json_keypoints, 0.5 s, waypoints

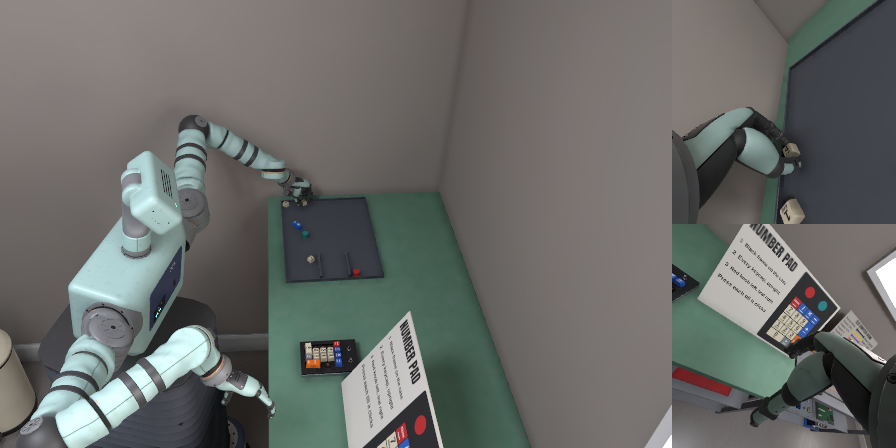R 420 -281 224, 0 0 -100, 100 0 0, 81, tips 13 -10 103, 18 89 104, 3 90 105. L 292 680 18, 4 4 -100, -65 -75 -6, 11, tips 13 -23 104, 13 -57 106, 5 -37 62. Camera 722 -985 1331, -14 76 -63, 98 21 3
{"right": {"points": [420.5, -281.2, 343.9, 369.8, -281.3, 224.0, 470.4, -281.3, 223.7], "thumb": [12.6, -10.4, 103.3], "index": [17.8, 89.0, 104.3], "middle": [3.4, 89.6, 105.3]}, "left": {"points": [287.4, 675.0, 137.8, 282.0, 668.2, 17.0, 302.6, 691.8, 18.9], "thumb": [12.7, -22.6, 104.5], "index": [12.8, -56.7, 105.8], "middle": [5.1, -36.6, 62.3]}}

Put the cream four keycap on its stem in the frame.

{"right": {"points": [420.1, -281.5, 344.0, 369.5, -281.5, 224.1, 470.1, -281.5, 223.8], "thumb": [12.6, -10.3, 103.3]}, "left": {"points": [289.5, 677.3, 138.0, 288.0, 674.9, 17.6, 301.1, 689.9, 18.8], "thumb": [12.7, -27.7, 104.5], "index": [13.7, -46.5, 104.6], "middle": [5.0, -36.6, 62.2]}}
